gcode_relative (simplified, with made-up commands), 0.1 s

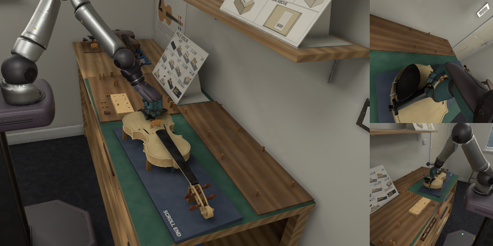R 512 -125 135, 0 2 -100, 73 -68 -1, 13, tips 17 33 124, 24 61 125, 6 60 125, -10 40 66, -22 39 60. Base. Camera 150 -1195 775, 37 77 -52, 92 -39 8

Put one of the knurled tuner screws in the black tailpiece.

G91 G1 X0.3 Y0.1 Z0.5 A-0.2 B0.1 C4.6 S13.8
